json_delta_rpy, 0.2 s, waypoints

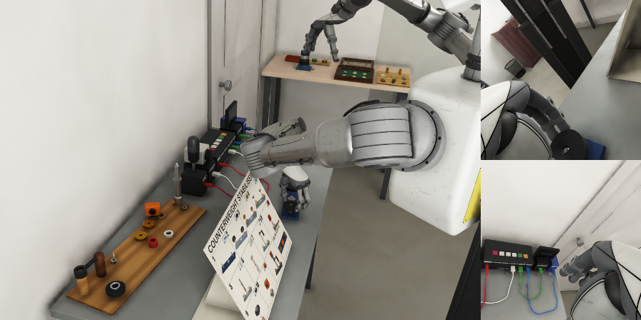R 650 -185 1324, 0 0 -100, 100 0 0, 104, tips 9 -10 133, 25 112 135, 7 113 135, -11 113 131. L 546 -22 868, 0 1 -100, 99 14 0, 44, tips 13 -19 134, 26 -80 136, 7 -79 135, -11 -47 60. Base. Camera -340 879 1703, 70 -53 -48, -59 -80 3

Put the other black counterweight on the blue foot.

{"right": {"position": {"x": -0.2, "y": -0.1, "z": 0.1}}, "left": {"position": {"x": -0.5, "y": -0.1, "z": -5.2}, "grip": 0.28, "thumb": {"thumb_x": 3.0, "thumb_y": -21.2, "thumb_z": -4.0}, "index": {"index_x": -1.2, "index_y": 11.1, "index_z": -2.2}, "middle": {"middle_x": -0.1, "middle_y": 8.9, "middle_z": -3.1}, "ring": {"ring_x": 0.0, "ring_y": 0.7, "ring_z": 0.3}}, "base": {"forward": -0.1, "left": 0.2, "turn_left": 0.0}}
